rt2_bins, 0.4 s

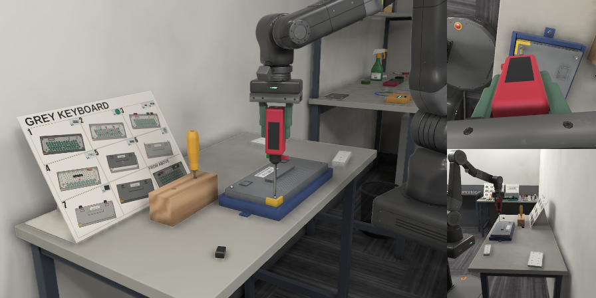R 270 395 208, 0 0 -100, 86 52 0, 42. Base. Camera -374 1085 448, 74 -61 -28, -64 -77 -2

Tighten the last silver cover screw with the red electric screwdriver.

0 128 128 136 128 128 133 190 128 128 128
